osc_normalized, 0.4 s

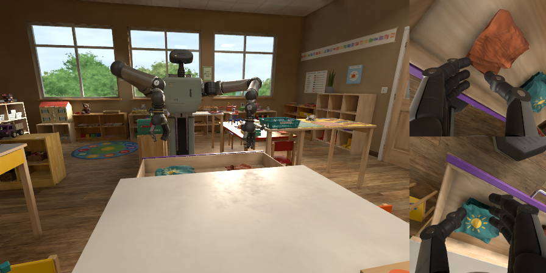R 516 -172 884, -1 -2 -100, -51 86 -1, 37, tips 0 -28 145, 23 27 147, 0 27 147, -23 27 147. L 570 360 826, 20 -14 -97, 65 -72 24, 24, tips 0 20 145, 23 -20 147, 0 -21 146, -23 -20 146. Base. Camera 1694 -117 1167, -96 18 -23, 18 98 0

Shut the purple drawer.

[-0.002, 0.002, 0.002, 0.000, 0.000, 0.000, 0.40, 0.000, 0.000, 0.000, 0.000, 0.000, 0.000, 0.000, 0.000, 0.000, 0.000, 0.000, 0.000, -0.317, -0.216, 0.045, -0.048, -0.166, 0.417, 0.78, 0.000, -0.011, -0.002, 0.000, 0.019, 0.000, 0.000, 0.021, -0.001, 0.000, 0.022, 0.000, 0.000, 0.000, 0.000]
